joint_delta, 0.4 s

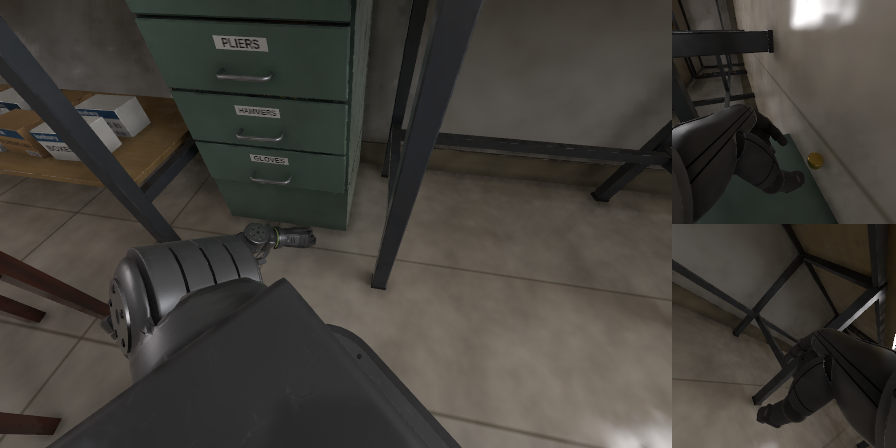R joints 73 69 -71 119 32 -57 64, 583 -273 392, 46 0 -89, 89 0 46, 42, tips 13 2 104, 13 77 105, 5 37 63, -8 34 56, -18 33 50. L joints -32 32 25 90 100 -33 -135, 361 495 50, 63 42 -65, -56 83 0, 23, tips 12 -15 104, 12 -64 105, 6 -37 62, -8 -34 55, -18 -33 50. Torso joints 47. Base. Head 48 50. Camera 102 57 713, 43 48 -77, 74 -67 0

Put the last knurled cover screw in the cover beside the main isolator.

R500500500500499500501499t500501500m500500500r500500500l500500500 L542497486446510480460501t500500500i500500500m500500500r500500500l500500500 B500500500
